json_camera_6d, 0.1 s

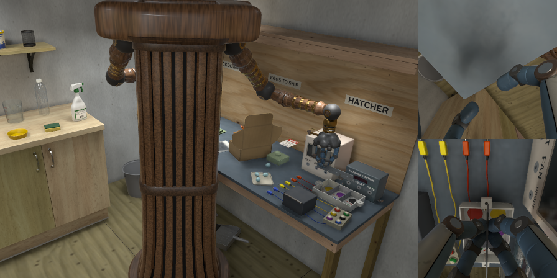R 594 129 1851, -3 93 37, 100 5 -6, 3, tips 0 -11 178, 12 0 178, 0 11 178, -11 -1 178. L -282 -217 2457, -3 91 42, 78 28 -56, 46, tips 0 32 163, 144 0 159, 0 -33 163, -146 0 157. Base. Camera 1858, 3 -91 -42
{"right": {"position": [0.594, 0.129, 1.851], "rotation": [0.074, -0.371, 0.926, 0.997, 0.051, -0.059], "gripper": 0.003, "thumb": [0.000, -0.011, 0.178], "index": [0.012, 0.000, 0.178], "middle": [0.000, 0.011, 0.178], "ring": [-0.011, -0.001, 0.178]}, "left": {"position": [-0.282, -0.217, 2.457], "rotation": [0.622, -0.311, 0.719, 0.783, 0.278, -0.557], "gripper": 0.046, "thumb": [0.000, 0.032, 0.163], "index": [0.144, 0.000, 0.159], "middle": [0.000, -0.033, 0.163], "ring": [-0.146, 0.000, 0.157]}, "base": [0.000, 0.000, 0.000]}

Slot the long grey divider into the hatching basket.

{"right": {"position": [0.613, 0.178, 1.842], "rotation": [0.075, -0.365, 0.928, 0.997, 0.038, -0.065], "gripper": 0.000, "thumb": [0.000, 0.006, 0.168], "index": [-0.010, -0.008, 0.163], "middle": [-0.006, -0.012, 0.162], "ring": [0.012, 0.003, 0.162]}, "left": {"position": [-0.282, -0.217, 2.457], "rotation": [0.622, -0.311, 0.719, 0.783, 0.277, -0.557], "gripper": 0.046, "thumb": [0.000, 0.033, 0.163], "index": [0.147, 0.000, 0.156], "middle": [0.000, -0.033, 0.163], "ring": [-0.146, 0.000, 0.158]}, "base": [0.000, 0.000, 0.000]}
